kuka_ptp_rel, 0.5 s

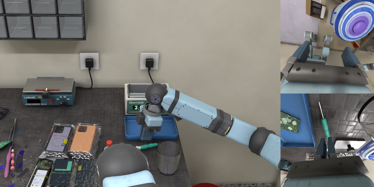R joints -10 61 33 93 66 -101 -26, 429 -752 822, 17 4 -98, -26 97 0, 8. L joints 115 4 -89 80 114 -97 78, 534 -90 1111, 0 0 -100, 0 -100 0, 94. Torso joints 135. Camera 546 301 1657, -7 -85 -53, -100 7 3

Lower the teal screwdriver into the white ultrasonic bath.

R: PTP_REL {A1 -1.29, A2 -0.95, A3 1.15, A4 0.42, A5 -0.54, A6 0.19, A7 -0.85}
R: GRIP(35.9)
